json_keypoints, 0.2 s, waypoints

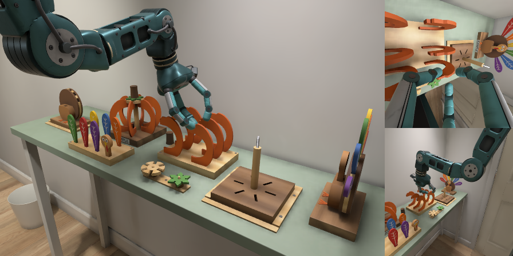R 495 -13 141, 8 -57 -82, -41 -77 50, 33, tips 0 -24 152, 21 12 152, -21 12 152. Base. Camera 18 -446 381, 68 63 -37, 68 -73 -1
{"arm": {"points": [484.9, 55.6, 238.5, 505.4, 7.0, 127.5, 483.8, -33.4, 153.7], "thumb": [0.0, -24.4, 152.5], "index": [21.5, 12.4, 152.2], "middle": [-21.5, 12.4, 152.2]}, "base": [0.0, 0.0, 0.000]}

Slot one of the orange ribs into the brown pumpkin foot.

{"arm": {"points": [487.2, 48.8, 231.6, 507.9, 0.5, 120.5, 486.3, -39.8, 146.5], "index": [22.0, 12.1, 153.0], "middle": [-22.0, 12.1, 153.0]}, "base": [0.3, 0.0, 0.000]}
